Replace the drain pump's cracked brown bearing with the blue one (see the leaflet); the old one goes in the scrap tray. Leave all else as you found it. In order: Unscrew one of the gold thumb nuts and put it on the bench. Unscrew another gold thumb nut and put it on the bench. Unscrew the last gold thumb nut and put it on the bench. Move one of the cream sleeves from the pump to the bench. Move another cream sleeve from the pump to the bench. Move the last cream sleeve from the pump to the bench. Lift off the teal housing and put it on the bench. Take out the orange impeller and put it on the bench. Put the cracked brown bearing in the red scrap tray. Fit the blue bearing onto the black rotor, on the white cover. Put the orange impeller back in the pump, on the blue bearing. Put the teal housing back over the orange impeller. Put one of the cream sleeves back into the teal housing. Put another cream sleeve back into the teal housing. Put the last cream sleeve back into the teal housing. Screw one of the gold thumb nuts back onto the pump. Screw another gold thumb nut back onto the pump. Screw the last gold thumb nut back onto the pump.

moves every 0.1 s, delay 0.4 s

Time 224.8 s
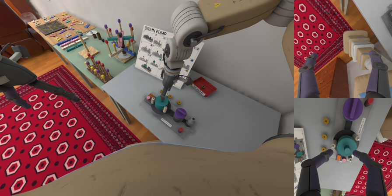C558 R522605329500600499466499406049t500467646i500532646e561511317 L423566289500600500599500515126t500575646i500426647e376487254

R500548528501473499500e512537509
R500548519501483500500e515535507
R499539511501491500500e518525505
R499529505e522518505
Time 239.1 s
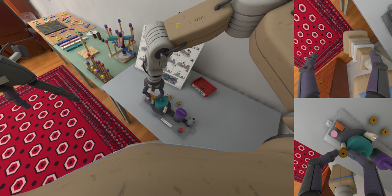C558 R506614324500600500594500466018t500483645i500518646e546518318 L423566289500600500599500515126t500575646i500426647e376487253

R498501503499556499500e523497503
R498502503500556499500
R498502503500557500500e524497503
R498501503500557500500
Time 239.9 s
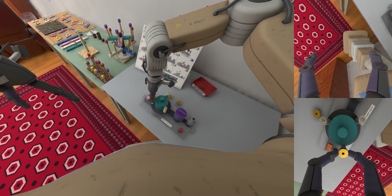C558 R506614324500600500455500411018t500483645i500518646e547523319 L423566289500600500599500515126t500575646i500426647e376487254

R498502504499558500500
R497501504500558500500e524497503
R498501504500557500500e525496503
R498502504500557500500e526500504
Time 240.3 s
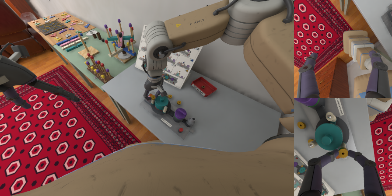C558 R506614324500600500403500474018t500483645i500518646e547523319 L423566289500600500599500515126t500575646i500426647e376487254

R498502504500553500500e527504505
R498501504500534500500
R498502504500513500500
hold
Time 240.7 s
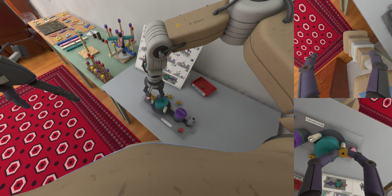C558 R506614324500600500417500555018t500483645i500518646e547523320 L423566289500600500599500515126t500575646i500426647e376487254

hold
R498501504500497499500t500512496i500483494
R498501504500492499500t500504499i500494499
R498500504500473500500t500499500i500501500
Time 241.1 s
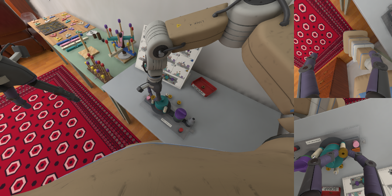C558 R506614324500600500447500585018t500483645i500518646e548524320 L423566289500600500599500515126t500575646i500426647e376487254

R498499504500453500500t500497500i500503500
R498500503500444499500t500497499i500504499
R497501502500443499500e520486500
R497502502500442499500i500502500
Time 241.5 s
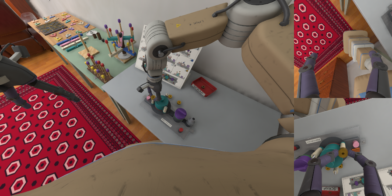C558 R506614324500600500439500579020t500481646i500518646e547524320 L423566289500600500599500515126t500575646i500426647e376487254

R498502503500442499500t500499500
R499502503500441500500t500498501i500501501e522487500
R499501503499442500500i500501501
R498501503499442499500i500501501
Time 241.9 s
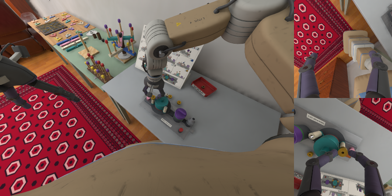C558 R506613324500600500400500510027t500478645i500522645e546519318 L423566289500600500599500515126t500575646i500426647e376487254

R498502503500443499500t500499500i500501500e517485498
R498502503500442500500
R498501503500443500500
R498501504500442499500
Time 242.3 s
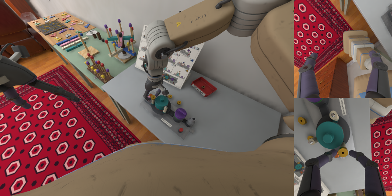C558 R506613324500600500428500430030t500476646i500523646e545515317 L423566289500600500599500515126t500575646i500426647e376487254

R499502503501444499500
R498502503500442500500
R498502503500442500500e523495504
R498501504500443499500
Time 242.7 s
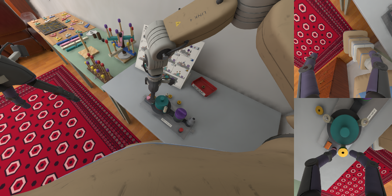C558 R506613324500600500506500400031t500476646i500524646e542511315 L423566289500600500599500515126t500575646i500426647e376487254

R499501504500442499500e523495504
R499502503500443500500e523496504
R498502503500442500500e524495504
R498502503500442499500
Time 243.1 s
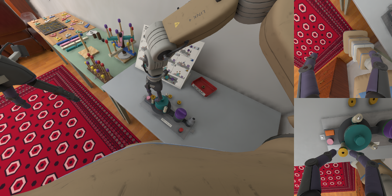C558 R506613324500600500580500439031t500476646i500524646e541510314 L423566289500600500599500515126t500575646i500426647e376487254

R498502504500442499500e522494503
R498501504500442500500e524495504
R499502504500442500500e525497505
R499503503500442499500e522494503
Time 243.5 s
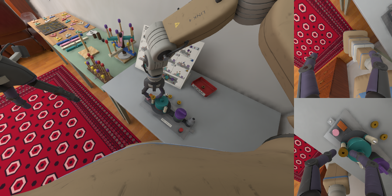C558 R506613324500600500598500521031t500476646i500524646e541510314 L423566289500600500599500515126t500575646i500426647e376487254

R498504503500446499500
R498503503500466500500
R498502503500488500500
hold
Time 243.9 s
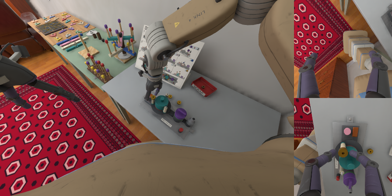C558 R506613324500600500548500588031t500476646i500524646e542510314 L423566289500600500599500515126t500575646i500426647e376487254

hold
R499502503500501499500t500505500i500496500
R499502503500502499500
R499502503500503500500t500505500i500496500
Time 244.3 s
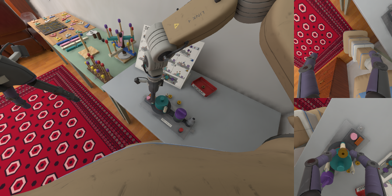C558 R506614324500600500509500600031t500476646i500524646e541509314 L423566289500600500599500515126t500575646i500426647e376487254

R499502503500503500500t500504500i500496500
R498502503500505500500t500502499i500498499
R498502504500510499500t500507497i500490496
R498502504500528499500t500513495i500481493
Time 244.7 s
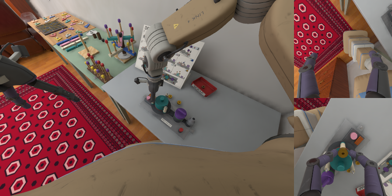C558 R506614324500600500512500599024t500480646i500520646e541509314 L423566289500600500599500515126t500575646i500426647e376487254

R498501503500547500500t500516494i500478491
R498501503500556500500t500515494
R499501504500557500500t500515494i500478491
R499501504500556500500
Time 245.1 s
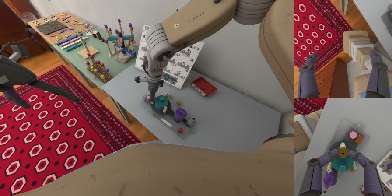C558 R506614324500600500532500595020t500482645i500518646e541511314 L423566289500600500599500515126t500575646i500426647e376487254

R498501504500556499500e527503507
R498501503500557499500e525503506
R499502503500557499500
R499502503500556500500
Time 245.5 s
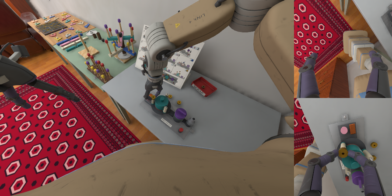C558 R506614324500600500592500539018t500482646i500518646e545515317 L423566289500600500599500515126t500575646i500426647e376487254

R498501503500557500500
R498501503500558500500
R498502503500557499500
R498502503500557499500e525504505
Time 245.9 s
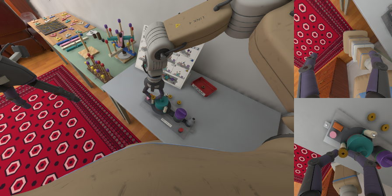C558 R506614324500600500591500458018t500482646i500517646e546519318 L423566289500600500599500515126t500575646i500426647e376487254

R498502503500557500500e524497503
R498502503500558500500
R498501503500558500500e524497503
R498501503499557500500e525496503
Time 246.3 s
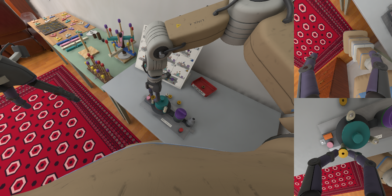C558 R506614324500600500528500404018t500482646i500518646e547523319 L423566289500600500599500515126t500575646i500426647e376487254

R498502503499557500500e524497503
R498502503500557500500e524497503
R498501503500557500500
R498502503500556500500e526499504
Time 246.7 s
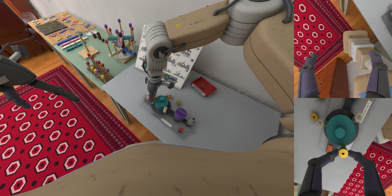C558 R506614324500600500446500416018t500482646i500518646e547522319 L423566289500600500599500515126t500575646i500426647e376487254

R498502503500557500500e524497503
R498501503500558500500e524497503
R498502503499556500500e524498503
R498502504499557500500
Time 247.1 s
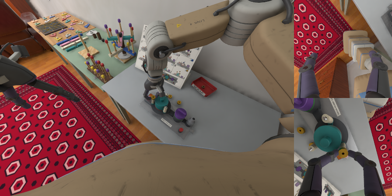C558 R506614324500600500401500484018t500483646i500518646e547523319 L423566289500600500599500515126t500575646i500426647e376487254

R498502504500554500500
R498502504500533500500
R498502503500512500500
hold
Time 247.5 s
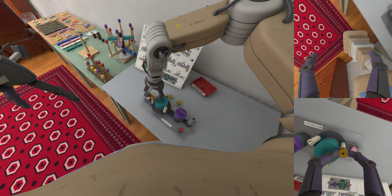C558 R506614324500600500424500565018t500482646i500518646e547523319 L423566289500600500599500515126t500575646i500426647e376487254

R498502504500500499500
hold
hold
R498502503500498500500t500512496i500483494
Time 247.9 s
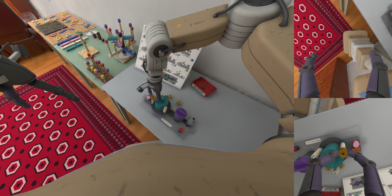C558 R506614324500600500446500584018t500482646i500518646e548525320 L423566289500600500599500515126t500575646i500426647e376487254

R498501503500493500500t500504499i500494499
R498500503500474499500t500499500i500501500e524490502
R497499503500454499500t500497500i500503500
R497500503499444499500t500496499i500504499
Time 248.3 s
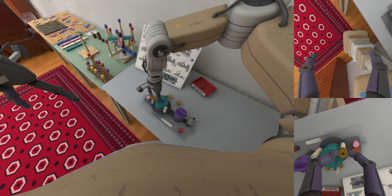C558 R506614324500600500445500584018t500482646i500518646e548525320 L423566289500600500599500515126t500575646i500426647e376487254

R498501503499442499500e521485500
R498502503500443500500t500498500i500502500
R498501502500442500500
R498501503500442499500t500498501i500501501
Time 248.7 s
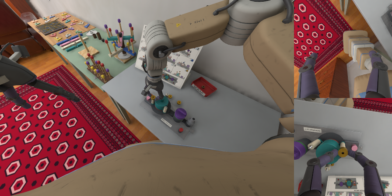C558 R506613324500600500408500540025t500479646i500521646e547522319 L423566289500600500599500515126t500575646i500426647e376487254

R498502503500443499500
R498502503499443499500i500501500e519485499
R498501503499443499500i500501500
R498502503500442500500
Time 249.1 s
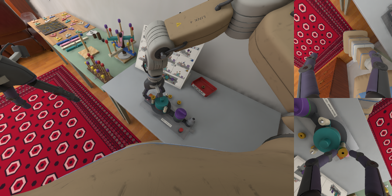C558 R506613324500600501410500456030t500477646i500523646e545517318 L423566289500600500599500515126t500575646i500426647e376487254

R498502503500443500500
R498501503500443499500e516485498
R498501503500443499500
R498502503500442500500e520490501
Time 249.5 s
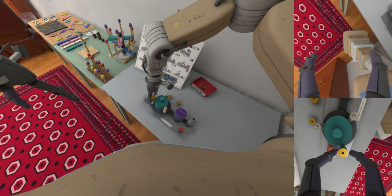C558 R506614324500600500474500403031t500476646i500524646e544513316 L423566289500600500599500515126t500575646i500426647e376487254

R498502503500443500500e524496504
R499502504500442499500
R499502504500443499500e522496504
R498501503500443500500e523495504
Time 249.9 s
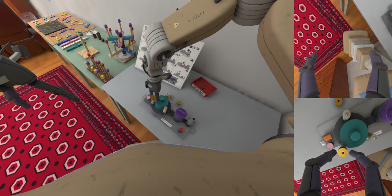C558 R506613324500600500556500417031t500476646i500524646e542510314 L423566289500600500599500515126t500575646i500426647e376487254

R498502504500443500500e523495504
R499502503500443499500e521494503
R499502503500442499500e522494503
R499502503500442499500
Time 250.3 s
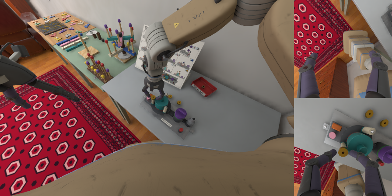C558 R506613324500600500599500488031t500476646i500524646e542510314 L423566289500600500599500515126t500575646i500426647e376487254

R498502504500443500500e524496504
R498502503500442500500e522496504
R498504503500447499500
R498504503500466499500
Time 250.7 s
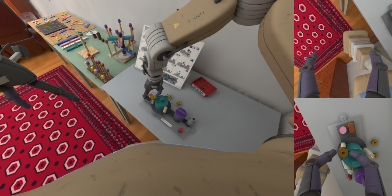C558 R506614324500600500574500567031t500476646i500524646e541510314 L423566289500600500599500515126t500575646i500426647e376487254

hold
hold
R499501504
Rt500505500i500495500
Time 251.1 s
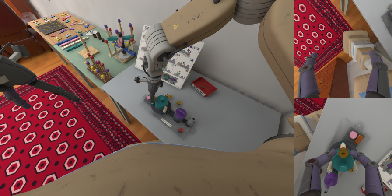C558 R506614324500600500512500599031t500476646i500524646e540510313 L423566289500600500599500515126t500575646i500426647e376487254

R499501504500501500500
R499501504499502500500t500505500
R499501504499503500500t500504500i500495500
R498501504500503500500t500505498i500494498
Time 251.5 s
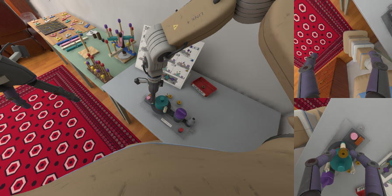C558 R506614324500600500510500599030t500477646i500523646e540509313 L423566289500600500599500515126t500575646i500426647e376487254

R498501503500505500500t500511496i500486495
R498502503500510499500t500517493i500478490
R498502504500528499500t500516493
R498501504500547500500t500517493i500477490
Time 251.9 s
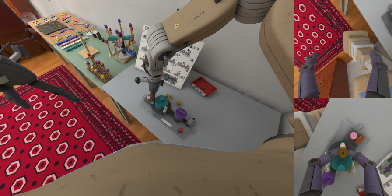C558 R506614324500600499514501599021t500481647i500518647e541509314 L423566289500600500599500515126t500575646i500426647e376487254

R499501504500555500500
R499501504500556499500
R498501504500557499500
R498501504500556499500
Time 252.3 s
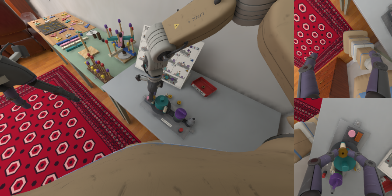C558 R506614324500600499552501586018t500482646i500517646e543512315 L423566289500600500599500515126t500575646i500426647e376487254

R499501504500556500500
R499502504500556500500e528503506
R498501504500557499500
R498501503500556499500
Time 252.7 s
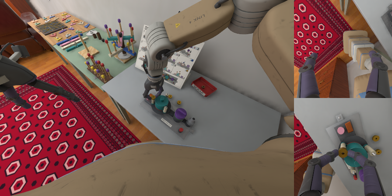C558 R506614324500600499598500518018t500482646i500517646e545516317 L423566289500600500599500515126t500575646i500426647e376487254

R498502504500558500500
R498502504500556500500
R498501503499557500500
R498502503499557499500e523498503
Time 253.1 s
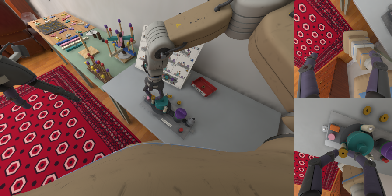C558 R506614324500600500579500438018t500482646i500517646e546520319 L423566289500600500599500515126t500575646i500426647e376487254

R498502504499556499500
R498501503500557499500e526499504
R498501503500557500500e525497503
R498502503500557500500
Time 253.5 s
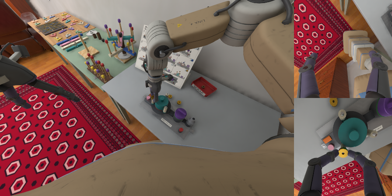C558 R506614324499600500506500400018t500483646i500518646e547523319 L423566289500600500599500515126t500575646i500426647e376487254

R498502503499557500500e525496503
R498502504499557500500
R498501503500558499500e524496503
R498501503500558499500e525496503
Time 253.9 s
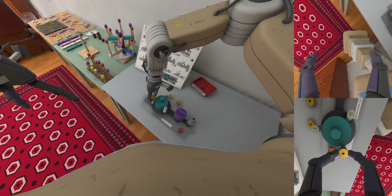C558 R506614324500600500429500429018t500483646i500518646e548523320 L423566289500600500599500515126t500575646i500426647e376487254

R498502503499557500500e525497503
R498502504499557500500e525497503
R498502504500557500500e526501504
R498502504500553499500e527504505
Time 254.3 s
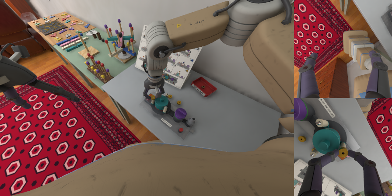C558 R506614324500600500400500506018t500483646i500518646e547523320 L423566289500600500599500515126t500575646i500426647e376487254

R498502504500534500500
R498502504500513500500
hold
hold
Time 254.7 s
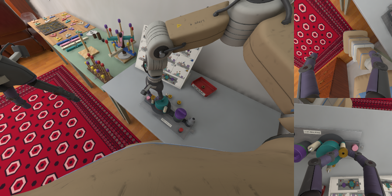C558 R506614324500600500437500577018t500483646i500518646e548524320 L423566289500600500599500515126t500575646i500426647e376487254

R498501504500498499500t500512495i500482493
R498501504500492499500t500504499i500494498
R498500504500474500500t500499500i500501500
R497499503500455500500t500497500i500503500
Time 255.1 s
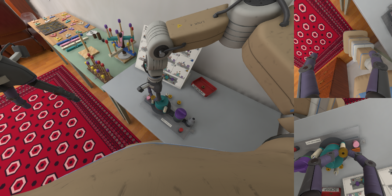C558 R506614324499600500446500584018t500483646i500517646e548525320 L423566289500600500599500515126t500575646i500426647e376487254

R497500503500445500500t500496499i500505500
R498501503500444499500e520486500
R498501503500445499500
R498502502500444499500t500498500
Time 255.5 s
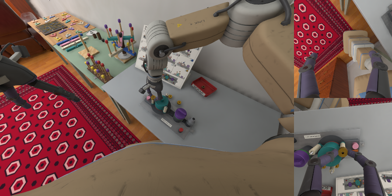C558 R506614324499600500420500560023t500480646i500519646e548523320 L423566289500600500599500515126t500575646i500426647e376487254

R498502502500446500500i500501500e521487500
R498502503500445500500
R498502503500445500500
R498501503500444500500
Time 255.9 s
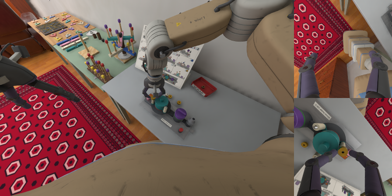C558 R506614324500600500402500481029t500477645i500523646e546519318 L423566289500600500599500515126t500575646i500426647e376487254

R498501503500445499500e517485498
R498502503500444499500
R498502503500445500500
R499501503500445500500
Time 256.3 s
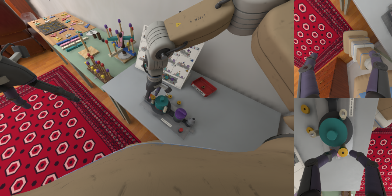C558 R506614324499600500447499415031t500476645i500523646e545515317 L423566289500600500599500515126t500575646i500426647e376487254

R499502504501444500500
R498502504501444500500e519491501
R498502503500444499500e523496504
R498502503500445499500
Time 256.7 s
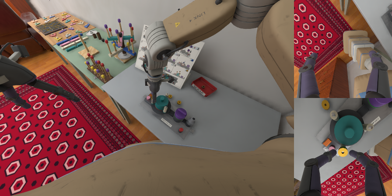C558 R506613324500600499526499403031t500476645i500523646e543511315 L423566289500600500599500515126t500575646i500426647e376487254

R499503504500446500500e523496504
R499504503500449500500e523496504
R499504503500469500500
R498502503500488499500
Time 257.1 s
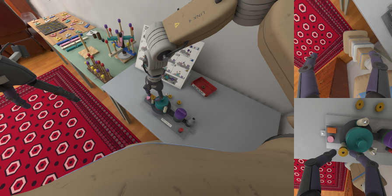C558 R506613324500600500589500455031t500476645i500523646e542510314 L423566289500600500599500515126t500575646i500426647e376487254

hold
R498502504500500500500
hold
hold
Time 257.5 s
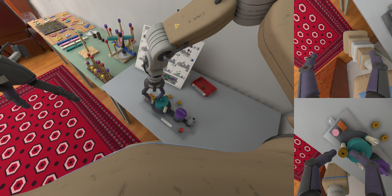C558 R506614324500600499600500502031t500476645i500523646e541510314 L423566289500600500599500515126t500575646i500426647e376487254

R499501503501501499500t500504500i500496500
R499501502501502499500
R498501502500503499500i500496500
R498502503500503499500t500504500i500496500
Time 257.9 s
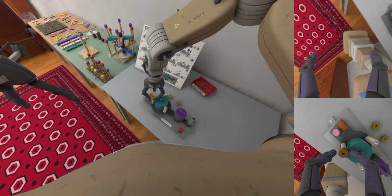C558 R506614324499600499600501502031t500476645i500523646e542511314 L423566289500600500599500515126t500575646i500426647e376487254

R499502504500505500500i500496500
R499502504500510500500t500503499i500494498
R499502504500528500500t500508497i500486495
R498502504500547500500t500514494i500478490
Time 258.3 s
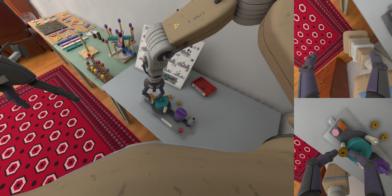C558 R506614324500600500600500498023t500480645i500520646e541510314 L423566289500600500599500515126t500575646i500426647e376487254

R498502503500556500500t500515494
R498502503500557499500t500515494i500478491
R498501504500558499500e526504507
R498501504500559500500t500515494e527504507
